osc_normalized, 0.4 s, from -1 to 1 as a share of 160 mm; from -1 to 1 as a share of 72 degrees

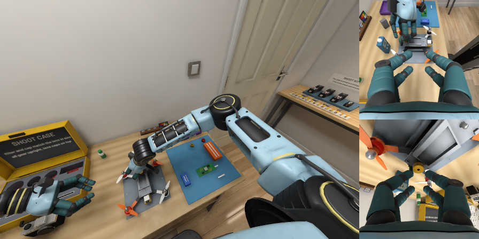R 465 36 898, 30 27 -91, -66 75 0, 23, tips 19 -20 130, 19 19 130, -19 17 131, -19 -17 131. L 393 193 991, -1 -79 -62, -100 2 0, 26, tips 19 21 131, 19 -21 131, -19 -21 131, -19 21 131. Base. Camera 129 -34 1459, 67 -32 -67, -42 -91 0

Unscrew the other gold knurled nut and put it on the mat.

[0.015, -0.010, -0.004, -0.030, 0.037, -0.083, 0.74, -0.007, 0.027, 0.001, 0.000, -0.025, 0.001, 0.000, -0.032, 0.001, 0.000, 0.025, 0.000, 0.000, 0.000, 0.000, 0.000, 0.000, 0.000, 0.54, 0.000, 0.000, 0.000, 0.000, 0.000, 0.000, 0.000, 0.000, 0.000, 0.000, 0.000, 0.000, 0.000, 0.000, 0.000]
